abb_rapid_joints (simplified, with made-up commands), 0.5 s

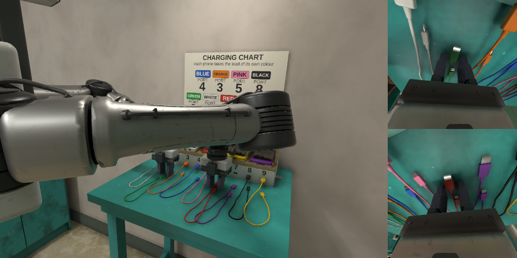R joints 92 31 -112 87 91 -67 45, 581 -170 15, 3 0 -100, 19 -98 0, 27. L joints 91 17 -110 92 88 -70 92, 524 33 14, 3 2 -100, 29 -96 -1, 27. Torso joints 248. Base. Camera 16 -554 383, 73 64 -24, 66 -75 3
T_ROB_R: MoveAbsJ [91.8,31.0,-112.4,87.1,91.1,-67.4,44.8], v10, fine, tool0;
T_ROB_R: g_MoveTo 26.7;
T_ROB_L: MoveAbsJ [90.7,17.0,-110.4,91.5,88.0,-70.2,91.9], v10, fine, tool0;
T_ROB_L: g_MoveTo 26.7;
Set_torso [248.4];
Set_base [0.0,0.0,0.0];

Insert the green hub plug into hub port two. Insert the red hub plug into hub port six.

T_ROB_R: g_MoveTo 0.0;
T_ROB_L: MoveAbsJ [90.7,17.0,-110.4,91.6,88.0,-70.2,91.9], v10, fine, tool0;
T_ROB_L: g_MoveTo 0.0;
Set_base [-0.1,0.0,0.0];
